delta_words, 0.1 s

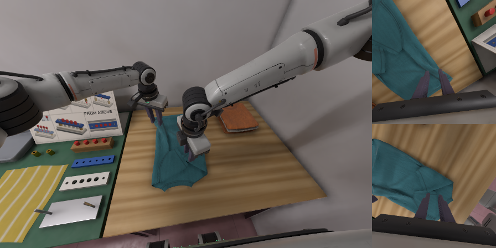R 13 425 249, -4 99 10, 42 11 -90, 27. L -146 432 438, -3 99 14, -94 -7 32, 30. Base. Head -7 46. Camera 1282, 0 72 70, 100 0 0

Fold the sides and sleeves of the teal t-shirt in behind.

R left 8 down 10 near 37 tipnear 1 ccw 2 tipright 1 L right 3 down 7 away 3 ccw 8 tipright 2 B500500500
